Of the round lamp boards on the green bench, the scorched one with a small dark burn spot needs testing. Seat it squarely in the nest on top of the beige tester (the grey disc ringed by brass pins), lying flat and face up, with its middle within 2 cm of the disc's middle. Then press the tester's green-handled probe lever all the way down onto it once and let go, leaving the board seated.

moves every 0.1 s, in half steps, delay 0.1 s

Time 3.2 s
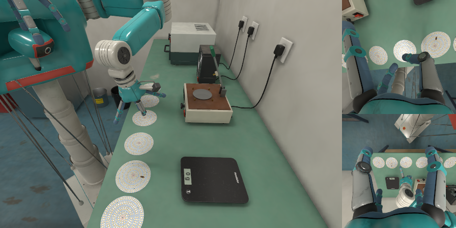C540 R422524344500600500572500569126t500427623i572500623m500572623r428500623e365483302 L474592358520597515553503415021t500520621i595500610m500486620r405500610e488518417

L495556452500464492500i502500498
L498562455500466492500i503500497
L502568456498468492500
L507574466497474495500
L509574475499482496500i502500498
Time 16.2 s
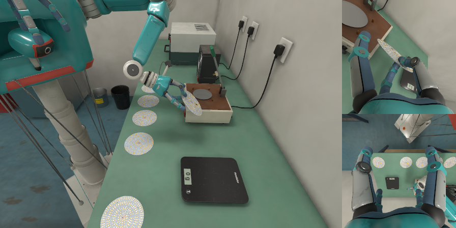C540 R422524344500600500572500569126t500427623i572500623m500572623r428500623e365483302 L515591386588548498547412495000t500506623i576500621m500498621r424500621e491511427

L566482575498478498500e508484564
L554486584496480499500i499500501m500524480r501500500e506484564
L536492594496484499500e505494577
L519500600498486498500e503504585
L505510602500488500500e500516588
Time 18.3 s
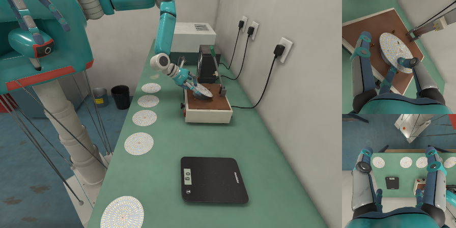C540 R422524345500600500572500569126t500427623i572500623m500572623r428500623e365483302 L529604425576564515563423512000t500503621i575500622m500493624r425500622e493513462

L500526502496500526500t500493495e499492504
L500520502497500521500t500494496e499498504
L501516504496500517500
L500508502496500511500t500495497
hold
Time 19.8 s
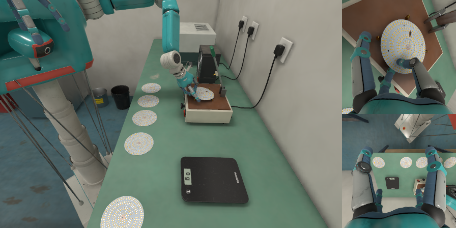C540 R422524344500600500572500569126t500427623i572500623m500572623r428500623e365483302 L529613425556582511580442515000t500502620i575500622m500489625r425500622e492512464

L503506505t500499500m500500501
L507504505t500502500m500498500
L508504506t500503500m500497500
L508502506t500505501m500496500
L503500505t500508502i506500497m500494500r494500497
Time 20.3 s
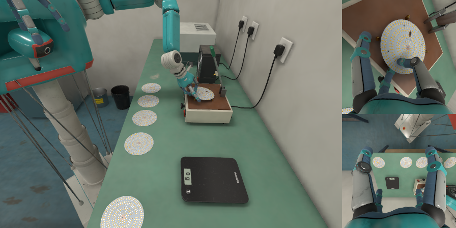C540 R422524344500600500572500569126t500427623i572500623m500572623r428500623e365483302 L530613426556582511581443515001t500503620i575500622m500489624r425500622e492512465

L497500503t500511503i512500494m500494500r489500495
L486500501t500509502i514500492m500495499r485500492
L479498497t500504501i514500491m500495500r489500493
L478496495i510500492m500499500r490500493
L479494497i507500494m500501500r492500494
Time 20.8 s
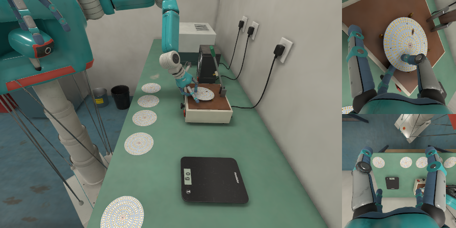C540 R422524345500600500572500569126t500427623i572500623m500572623r428500623e365483302 L527613425555582511581443516018t500515623i590500614m500483623r411500614e492512465

L481494498i504500496m500502500
L485494499t500500501m500502500
hold
L498496500i501500499
hold
hold
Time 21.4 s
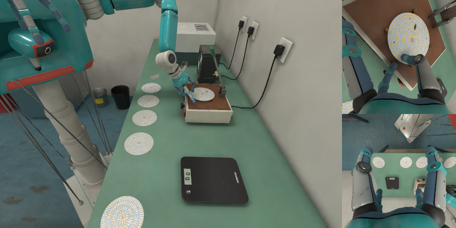C540 R422524345500600500572500569126t500427623i572500623m500572623r428500623e365483302 L524612425555582511581443516015t500514624i596500609m500486623r404500609e492512465

L500476502500502500500t500508500m500492500e496482509
L501450504500504500500t500513500m500487500e490468521
L501428506500506498500e483458541
L504412509500508498500m500492500e475456553
L506400509500510500500e469456560
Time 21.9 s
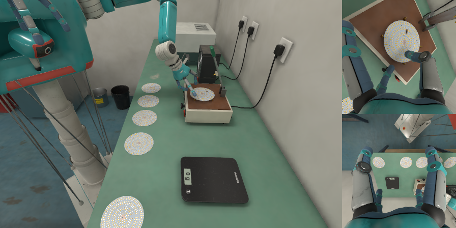C540 R422524344500600500572500569126t500427623i572500623m500572623r428500623e365483302 L525601425556582509581443513038t500526624i596500608m500475623r404500609e490506470

L506396509500510500500e465460561
L508396508500510500500
L512396508500510500500
L518396508500510498500
L524398507500510498500
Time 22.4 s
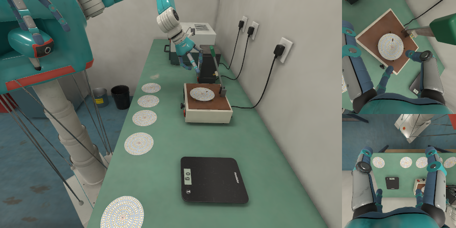C540 R422524345500600500572500569126t500427623i572500623m500572623r428500623e365483302 L528573427557582503582443505041t500527624i596500608m500473623r404500609e480497486

L532402507502508500500
L540414505502508500500
L546460502500506500500
L548508501
L539534501
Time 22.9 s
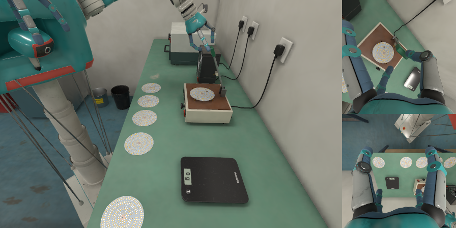C540 R422524345500600500572500569126t500427623i572500623m500572623r428500623e365483302 L538555428557582499582443499041t500527624i596500608m500473623r404500609e476495492

L529536500
L518528500
L511518502
L504508501
hold
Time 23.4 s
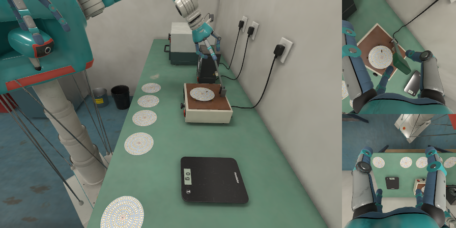C540 R422524345500600500572500569126t500427623i572500623m500572623r428500623e365483302 L544563428557582500582443499041t500527624i596500608m500473623r404500609e479496488

L498498502
L498498502
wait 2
L484504502
L467512501500502500500
L449524501500502498500
